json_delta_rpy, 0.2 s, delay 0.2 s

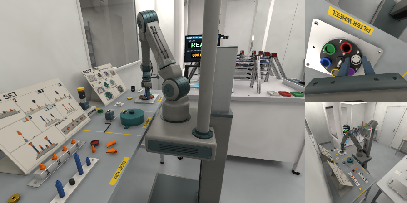R 315 -313 39, 0 0 -100, -52 86 0, 34. Base. Camera -36 757 420, 26 -90 -35, -96 -26 -5

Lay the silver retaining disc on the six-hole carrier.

{"arm": {"position": {"x": 1.4, "y": -7.0, "z": 21.4}, "rotation": {"roll": 0.0, "pitch": -0.2, "yaw": -1.0}}}
